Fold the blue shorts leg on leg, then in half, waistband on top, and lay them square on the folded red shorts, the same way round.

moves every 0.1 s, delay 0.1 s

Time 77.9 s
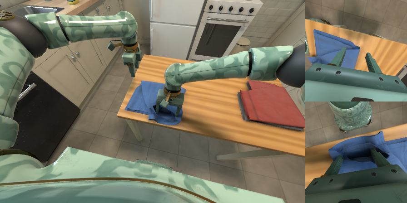C558 R518617306494597475402500522085e582532295 L479596362500600500522499598060e420531320

R496498480
R496498479
R495496479
R496494482500499500500
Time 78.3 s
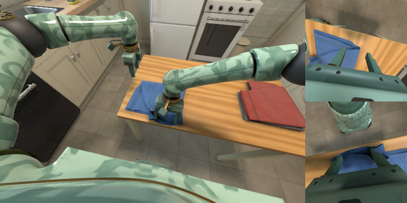C558 R516616298494597475402500522085e582530295 L479596362500600500522499598060e420531320

R498493487500498500500
R501491493501495500500
R503489497501493500500
R505486499501492500500
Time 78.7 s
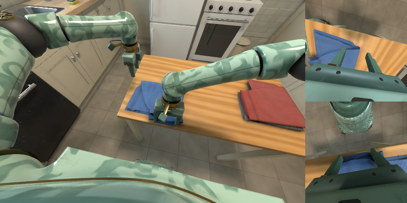C558 R517612294496597476401500515085e583527294 L479596362500600500522499598060e420531320

R507484500502492500500
R509482502502492500500
R509480503501492500500
R511477504501491499500
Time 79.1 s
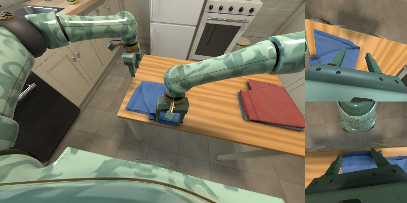C558 R520605295498598478400499504085e586521293 L479596362500600500522499598060e420531320

R512477505502492499500
R508485503501495500500
hold
hold
